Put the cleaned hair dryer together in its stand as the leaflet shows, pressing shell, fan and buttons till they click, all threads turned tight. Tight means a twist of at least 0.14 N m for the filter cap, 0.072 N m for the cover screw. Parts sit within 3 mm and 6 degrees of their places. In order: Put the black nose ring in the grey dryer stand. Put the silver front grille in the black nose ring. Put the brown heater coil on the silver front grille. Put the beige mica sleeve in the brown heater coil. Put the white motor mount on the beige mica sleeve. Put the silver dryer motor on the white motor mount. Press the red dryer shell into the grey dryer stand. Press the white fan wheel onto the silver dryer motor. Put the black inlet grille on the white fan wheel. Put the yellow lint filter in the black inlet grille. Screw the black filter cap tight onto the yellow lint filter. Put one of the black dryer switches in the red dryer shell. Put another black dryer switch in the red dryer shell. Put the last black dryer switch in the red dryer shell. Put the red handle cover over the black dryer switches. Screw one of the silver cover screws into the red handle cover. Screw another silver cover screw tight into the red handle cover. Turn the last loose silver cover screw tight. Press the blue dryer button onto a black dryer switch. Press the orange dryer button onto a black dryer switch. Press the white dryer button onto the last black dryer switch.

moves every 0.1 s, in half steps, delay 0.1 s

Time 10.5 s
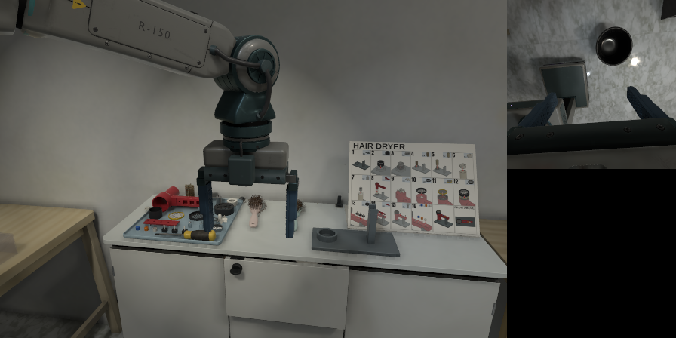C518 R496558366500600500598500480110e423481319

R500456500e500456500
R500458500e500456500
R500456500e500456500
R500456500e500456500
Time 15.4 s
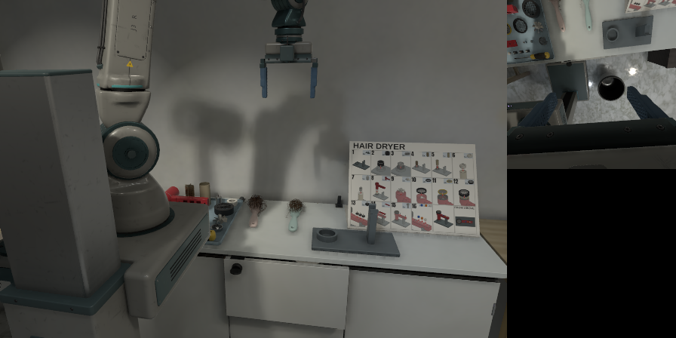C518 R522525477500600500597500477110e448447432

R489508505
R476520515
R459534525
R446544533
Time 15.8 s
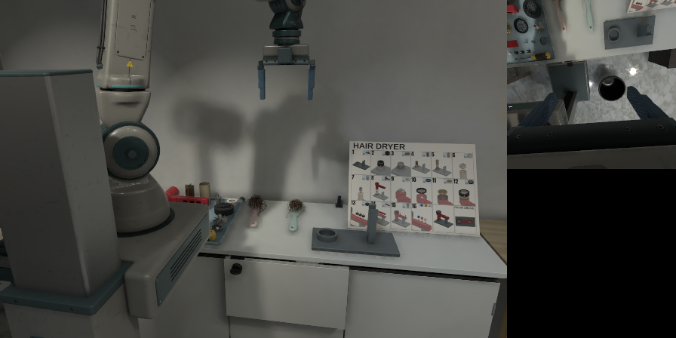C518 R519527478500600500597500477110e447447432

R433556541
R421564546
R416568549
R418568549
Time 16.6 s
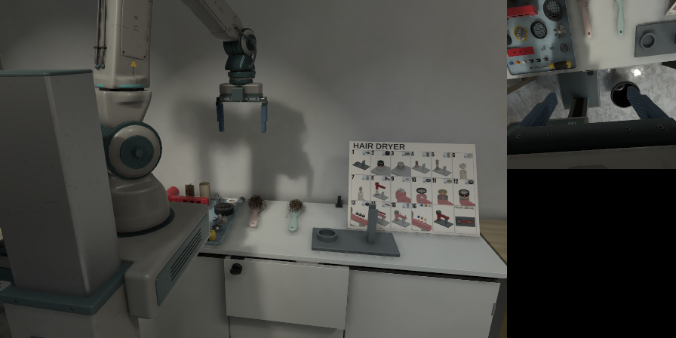C518 R488553497500600499597500477089e445447437

R416568551502500502486
R416568549
R416570551
R416570551
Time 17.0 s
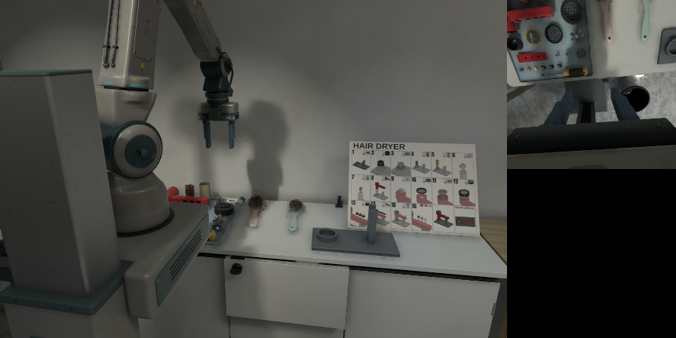C518 R471567507500600499597500477059e449450448

R416568551
R416568551
R416568551
R416568551
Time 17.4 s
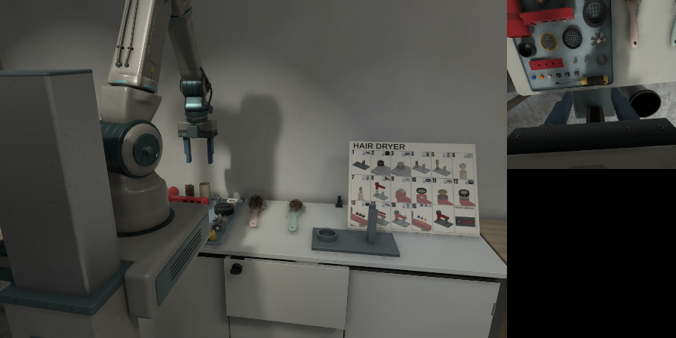C518 R454581518500600499597500478059e451455464

R416570549
R416570551
R416570549
R416568551
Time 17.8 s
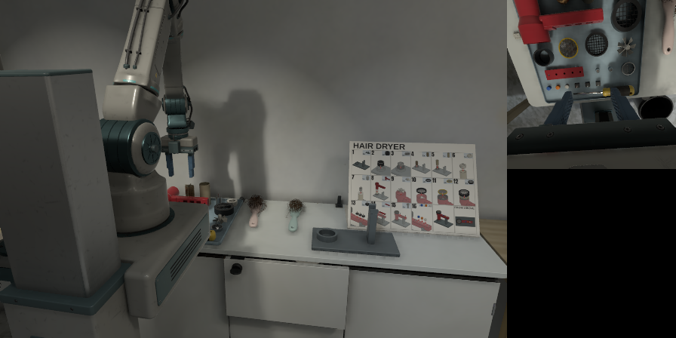C518 R437596528500600499597500478059e444465481

R418568549
R420568549e457562570
R427564544e459560560
R437556540502498502500e460554549
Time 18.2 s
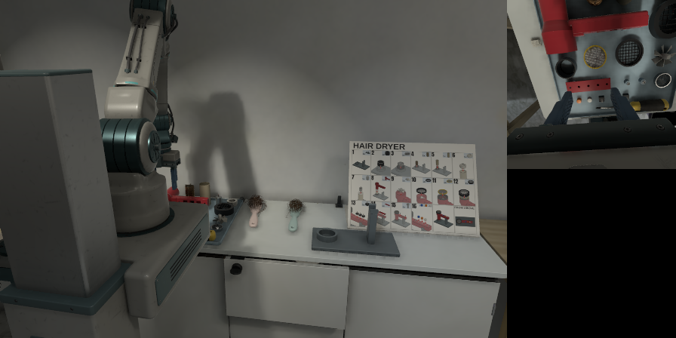C518 R421610538501600499597499478059e435477496

R451544530e464542535
R464530521e475532523
R483516510
R493504505500500500500
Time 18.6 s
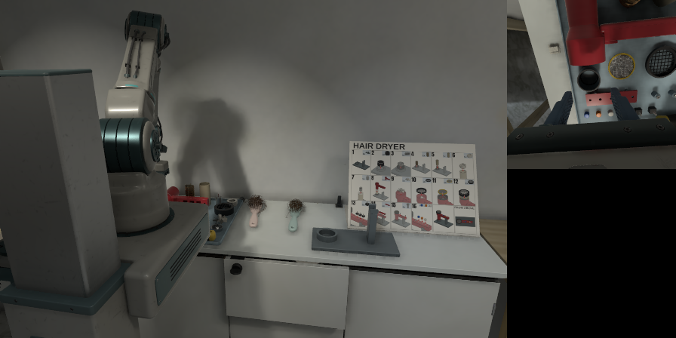C518 R411618543500600500598500478059e429484501

hold
hold
hold
R502518500
R504540501
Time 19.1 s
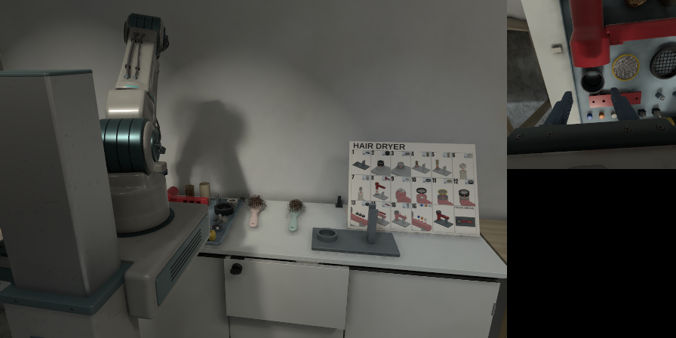C518 R411618544500600500598500478059e429485502

R504554503
R503554506
R502542504
R500530500
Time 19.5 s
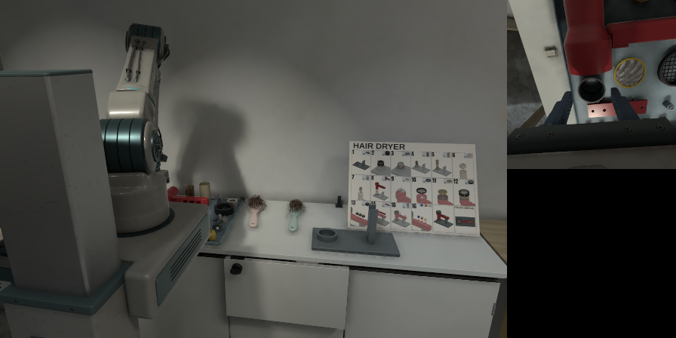C518 R412629544500600500598500478059e428493507

R500516500
hold
R500502500
R500500500500500500483
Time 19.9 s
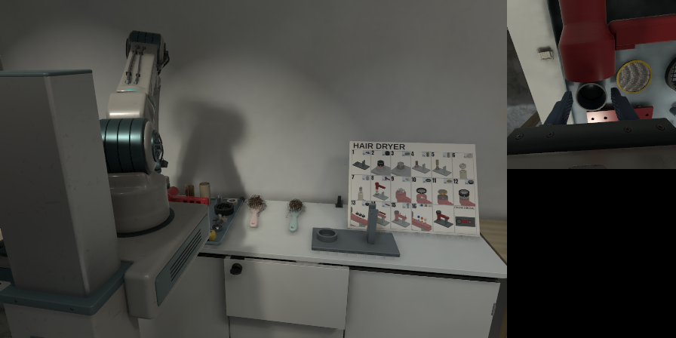C518 R412632544500600500598500478059e427494507

hold
hold
hold
hold
R500500500500500502494
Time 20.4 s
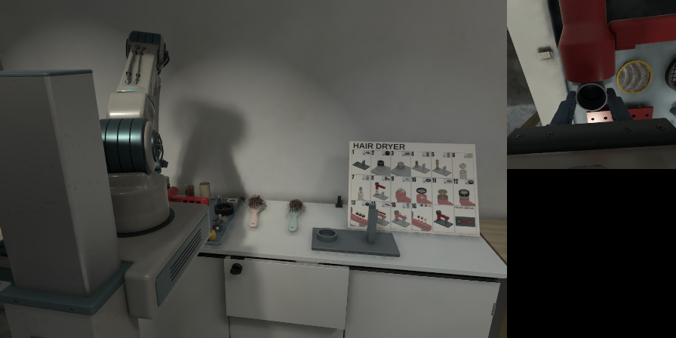C518 R412632544500600500598500479047e427494507

hold
hold
hold
R500484500
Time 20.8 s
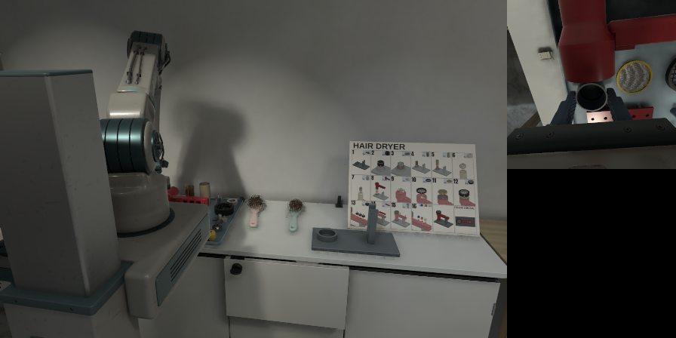C518 R412632544499600500598501478047e428494508

R504468498
R523452491
R546448482
R575450474
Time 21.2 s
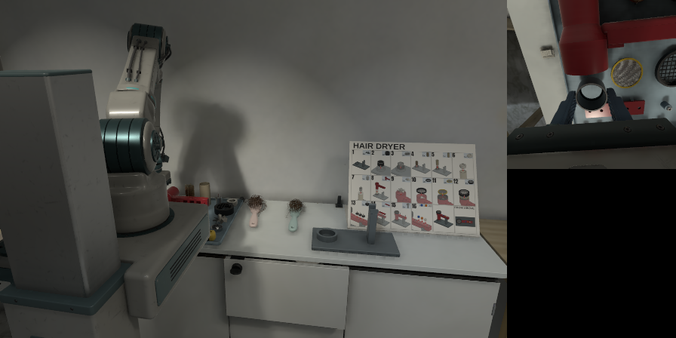C518 R416624543499600500598501479047e432487503

R597460467
R608470462500500498500
R612478461
R612484459
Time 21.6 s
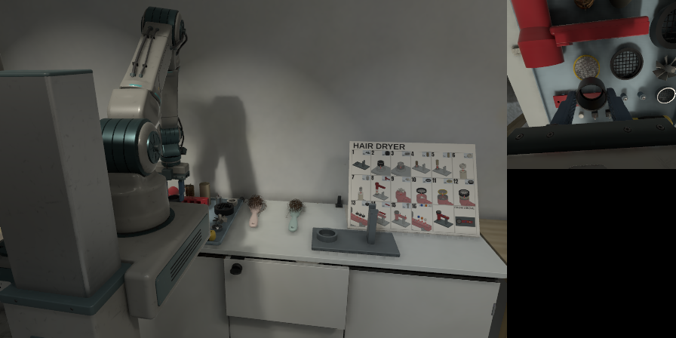C518 R436617536500600500598500479047e445479496

R614486459
R614490459
R614492459
R612494461
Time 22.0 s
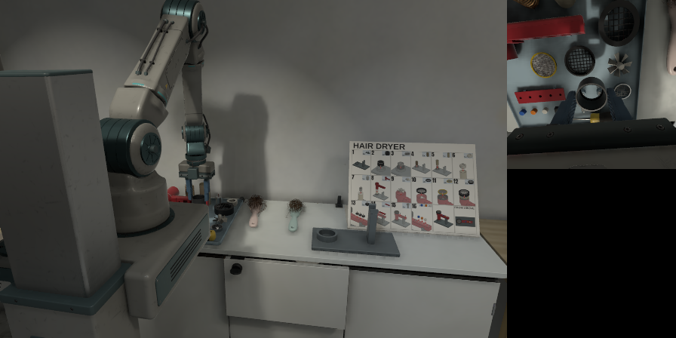C518 R459615527500600500598500479047e460476489

R614496461e579498458
R614498459e579500456
R616498459e575504454
R614498459e571506453
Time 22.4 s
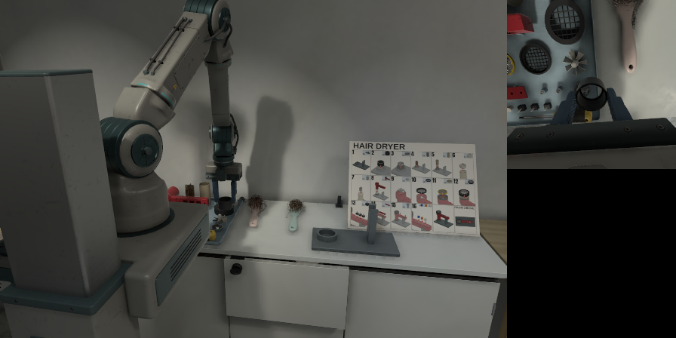C518 R482614519500600500598500479047e476476480

R614500461e568510451
R614502461e566512449
R614502459500500498500e564516449
R614502459e562518448
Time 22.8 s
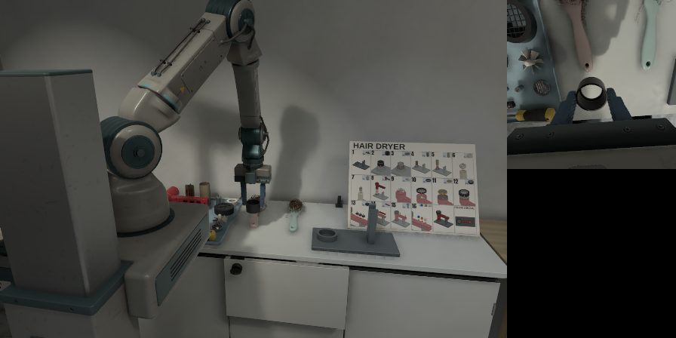C518 R505614511500600500598500479047e490479470

R614504461e558522448
R614506459
R614506461
R614506461
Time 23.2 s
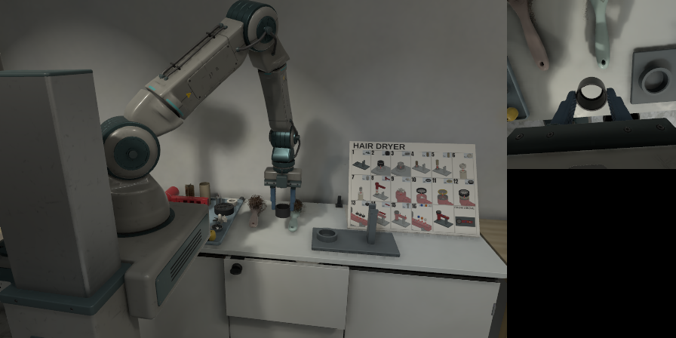C518 R528615503500600500598500479047e502484460

R612510459
R604510462
R589510468
R568510477
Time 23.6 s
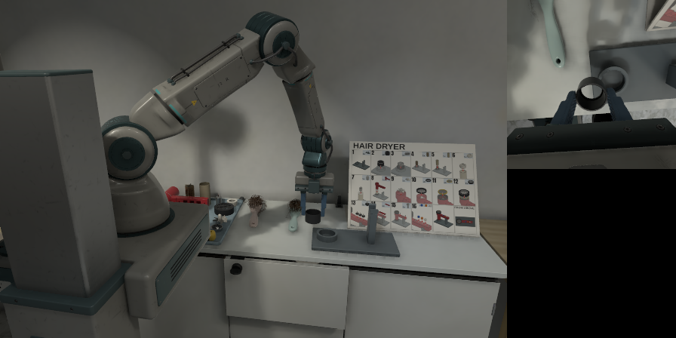C518 R549617495500600500598500479047e511492452

R546510484
R525506493
hold
hold
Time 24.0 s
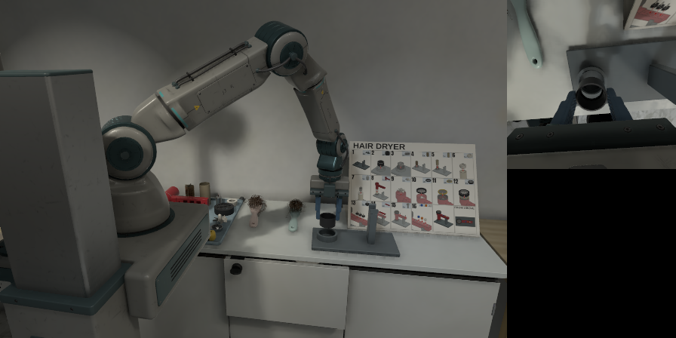C518 R556619493500600500598500479047e514495450

hold
R500514502
R500530502
R500536502
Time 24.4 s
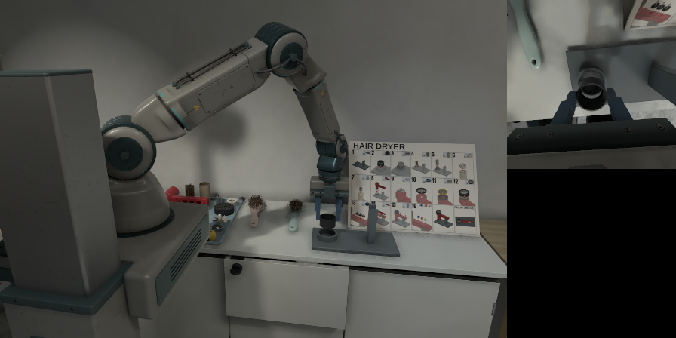C518 R555621494500600500598500479047e515497451

R500530502
R500524500
R500524500
R500522500
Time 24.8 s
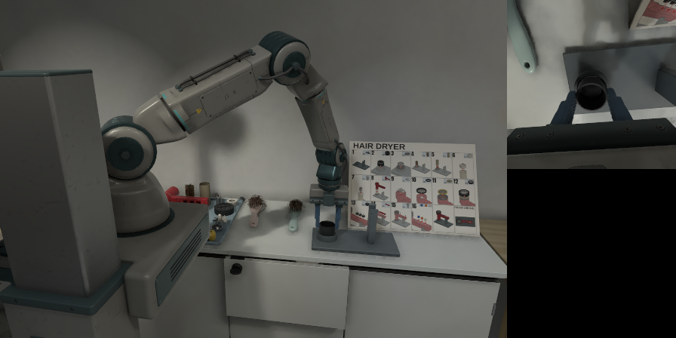C518 R555627494500600500598500479047e516501453

R500520500
R500514500
hold
R500500500
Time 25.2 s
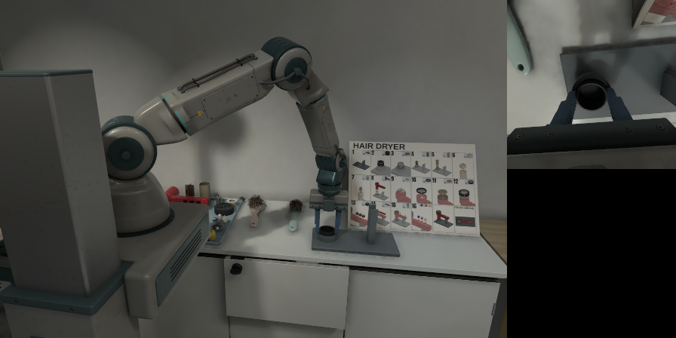C518 R556630494500600500598500479047e517503453

hold
hold
R500500500500500500511
hold
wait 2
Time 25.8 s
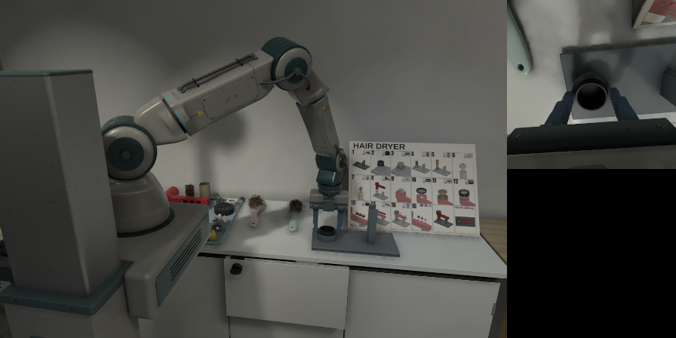C518 R556630494500600500598500479058e517503453

R500492500
R500478500
R488462504
R465454509
R438458516
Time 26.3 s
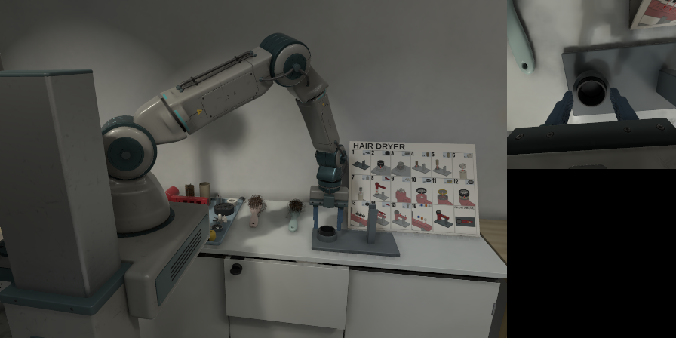C518 R554625494500600500598500479058e514497453

R410468524e460446519
R391480528e455450530
R383488531
R383494531500500500460
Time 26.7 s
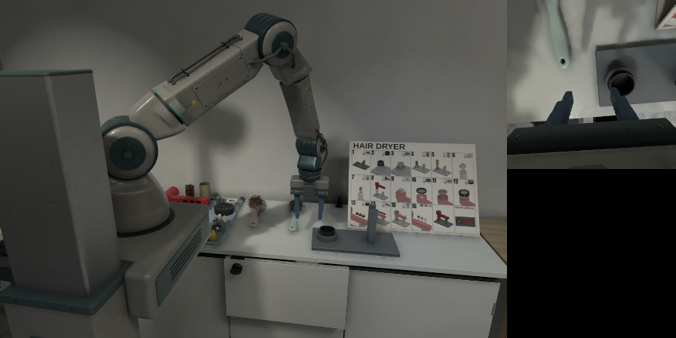C518 R536619499500600500598500479058e505487459

R385498531500500502460
R385502529500500502461
R385506529
R385508529
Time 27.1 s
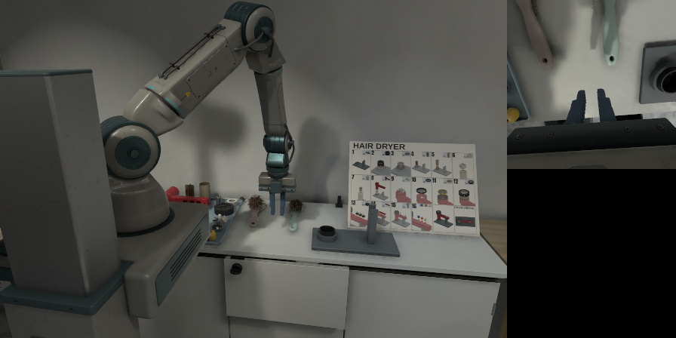C518 R512619505500600500598500479004e493481470

R385512531
R387514531
R387520531
R393524528
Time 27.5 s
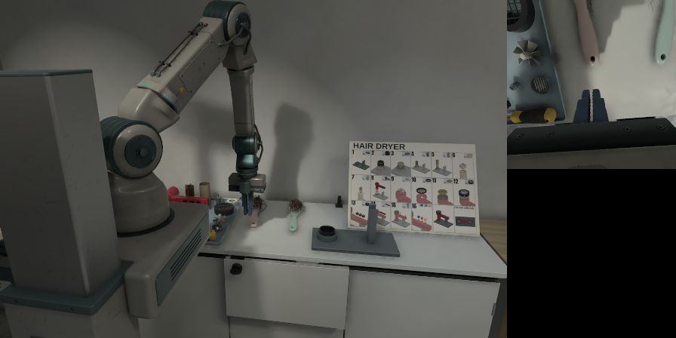C518 R489621511500600500598500479004e479480483

R404528522
R426528518
R447528513
R469520508
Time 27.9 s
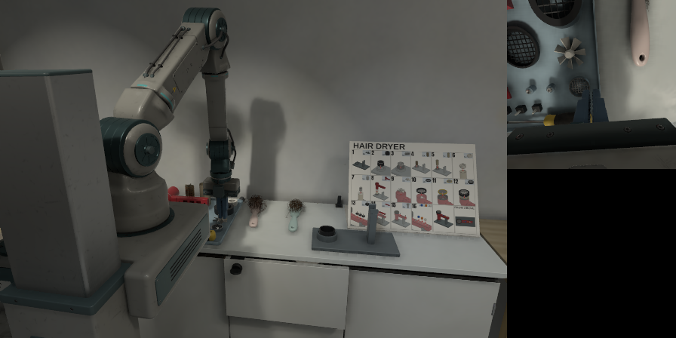C518 R472627516500600500598500479004e467483493

R486510504
hold
hold
hold
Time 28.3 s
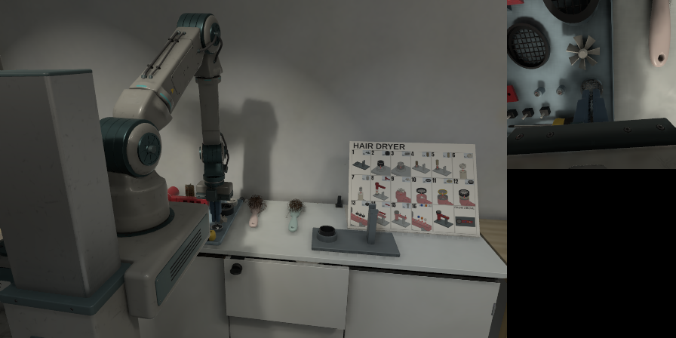C518 R469629516500600500598500479004e465484495

R500516500
R500532498
R500536498
R500526500
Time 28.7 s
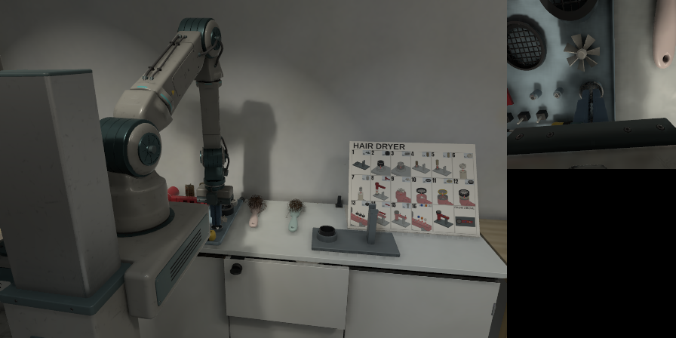C518 R469634516500600500598500479004e465488498

R500514500500500500500
R500508500
hold
R500500500500500500513
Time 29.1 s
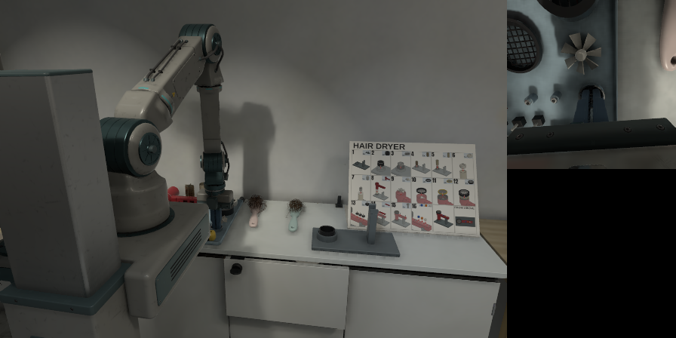C518 R469636516500600500598500479004e465490499

hold
hold
hold
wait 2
R500484500
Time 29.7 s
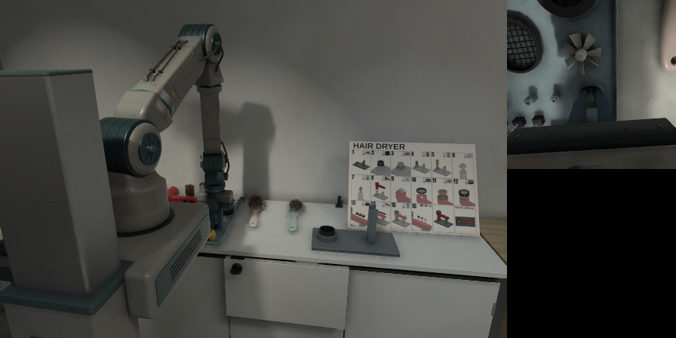C518 R469636516500600500598500479014e465490499

R504468498
R525456493
R551452487
R578454480
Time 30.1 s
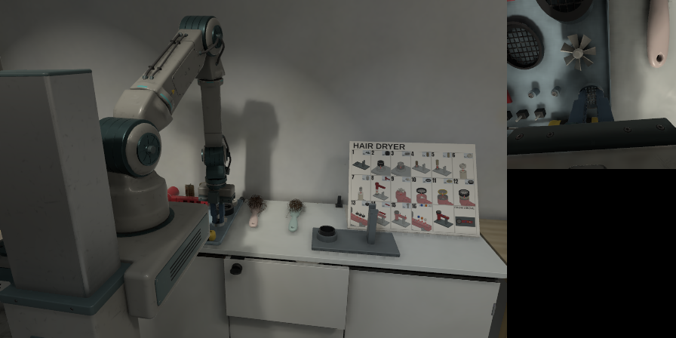C518 R473628515500600500598500479014e469484493

R597458473
R609464472e585484421
R613470471
R613474471
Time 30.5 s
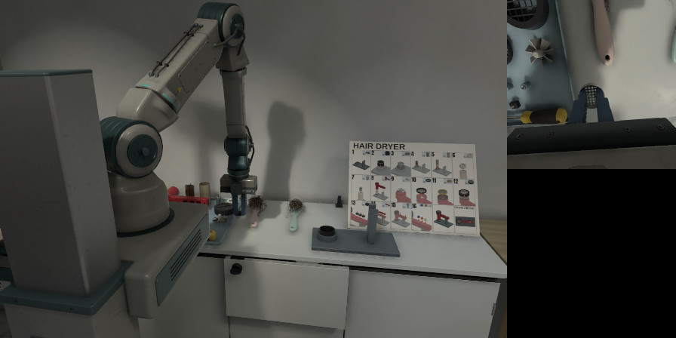C518 R494621510500600500598500479014e485480477

R613478471
R613480471
R613484471
R613488471
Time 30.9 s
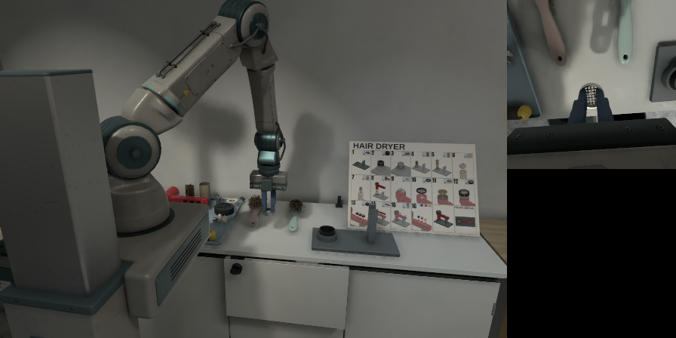C518 R517616504499600500598501479014e497481464

R615492469500500498500
R617498469
R613502471
R604510475
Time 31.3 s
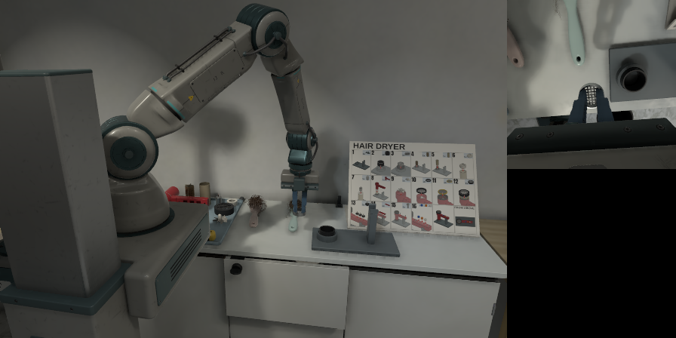C518 R540616498500600500598500479014e507487455

R588516479
R564522484
R543520488
R521514493
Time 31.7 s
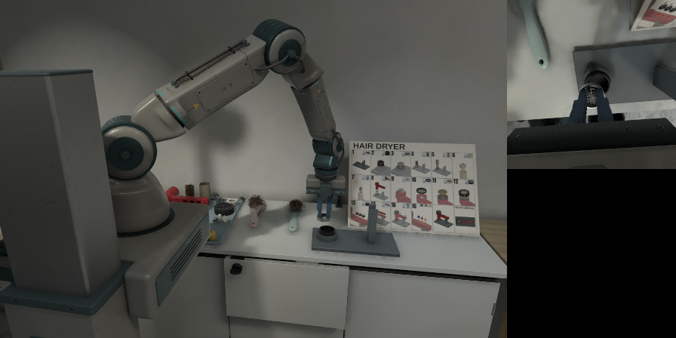C518 R554620494499600500598500479014e514495451

hold
hold
hold
hold
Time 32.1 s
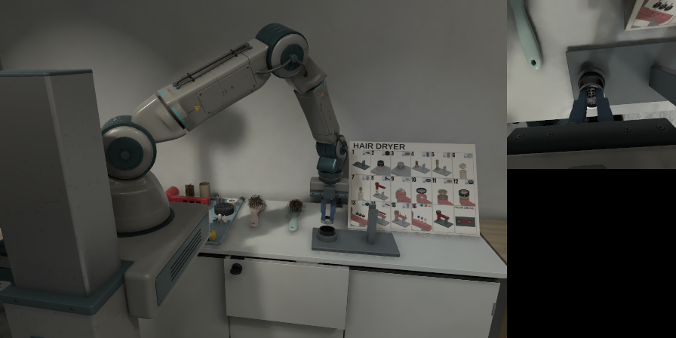C518 R555620494500600500598500479014e514496451

R500514502
R501528504
R501536504
R502530502e512522498
R500524498e512520496
